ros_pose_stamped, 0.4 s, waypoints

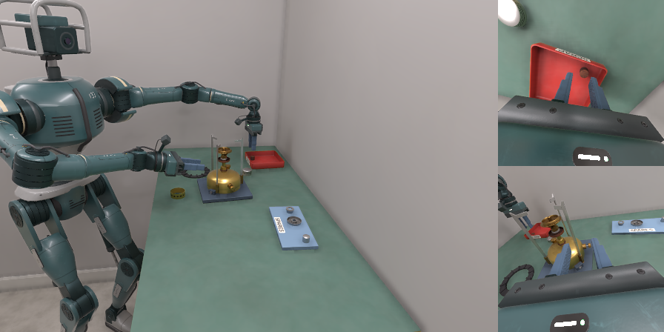R 491 171 158, 59 78 -22, 80 -60 1, 39. L 448 655 78, 0 0 -100, -74 67 0, 31. Base. Camera 1127 -662 590, -43 82 -38, 88 48 4
right_pose: {position: {x: 0.4911, y: 0.1706, z: 0.1578}, orientation: {x: -0.697, y: -0.352, z: -0.561, w: 0.277}}
right_gripper: {position: 0.0392}
left_pose: {position: {x: 0.4483, y: 0.6554, z: 0.0785}, orientation: {x: -0.403, y: 0.915, z: -0.001, w: 0.002}}
left_gripper: {position: 0.0313}
base: {forward: 0.0000, left: 0.0000, turn_left: 0.000}

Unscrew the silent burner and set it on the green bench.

right_pose: {position: {x: 0.4633, y: 0.2639, z: 0.1109}, orientation: {x: -0.694, y: -0.350, z: -0.562, w: 0.283}}
left_pose: {position: {x: 0.4626, y: 0.5498, z: 0.1586}, orientation: {x: -0.214, y: 0.977, z: -0.001, w: 0.002}}
left_gripper: {position: 0.0227}
